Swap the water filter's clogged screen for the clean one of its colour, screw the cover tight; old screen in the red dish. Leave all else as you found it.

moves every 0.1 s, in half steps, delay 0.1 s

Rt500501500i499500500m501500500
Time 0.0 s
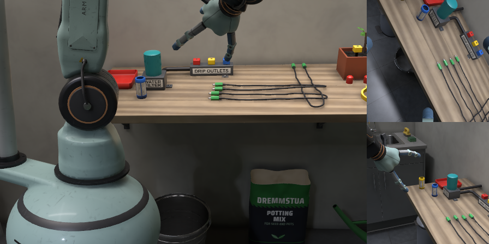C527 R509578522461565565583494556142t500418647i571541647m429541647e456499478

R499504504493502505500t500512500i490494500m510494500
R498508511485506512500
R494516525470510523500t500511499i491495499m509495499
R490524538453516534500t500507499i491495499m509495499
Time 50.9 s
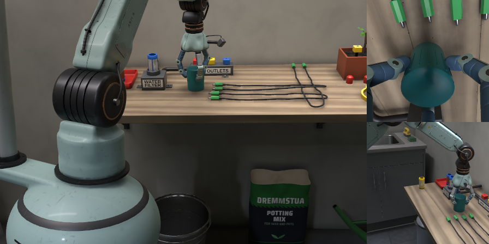C527 R505629595500600500428500431051t500467646i528517646m471518646e474527525

R469410509500490500500
R464404511500488500500
R462408512500488500500
R464420511498488501500
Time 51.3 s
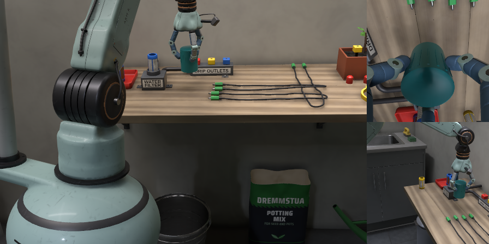C527 R499611597500600500433500426051t500467646i528517646m471518646e470521520

R462436512498486501500
R458456513500486500500
R444474516500482500500
R426494520501476502500
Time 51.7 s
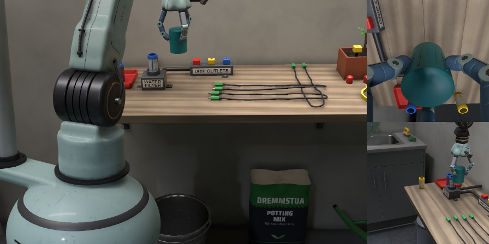C527 R490597599500600500441500419051t500467646i528517646m471518646e465518518

R419508523501472502500
R423514523500474500500
R438514518500480500500
R459510510500486500500
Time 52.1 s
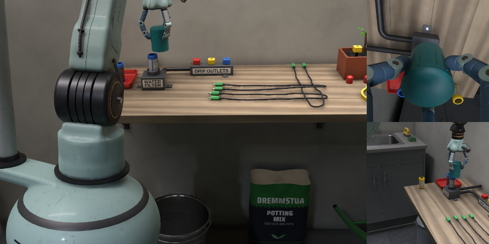C527 R474597604500600500457500410051t500467646i528517646m471518646e460519520

R479506506
R492502503501498502500
hold
hold
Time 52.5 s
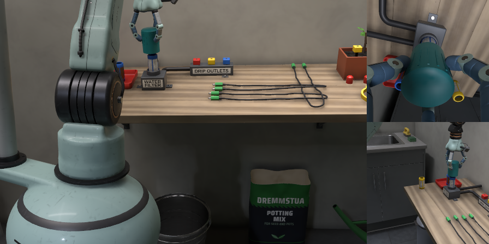C527 R468599606500600500463500407051t500467646i528517646m471518646e458519522

R502516499
R502534499
R502550499
R500556500
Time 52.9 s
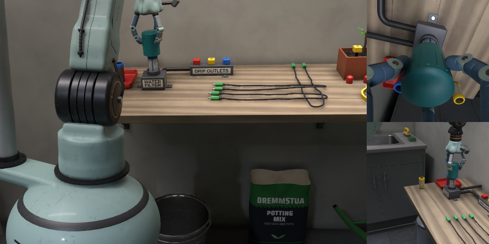C527 R469602605500600500463500407051t500467646i528517646m471518646e458520522

R500552500i465481480m536478479
R500542500
R499530498
R500520500
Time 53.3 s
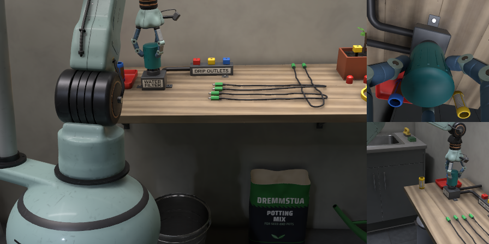C527 R469612606500600500463500407051t500467646i528517646m471518646e459522525

R500516500
R500512500
R500506500
hold
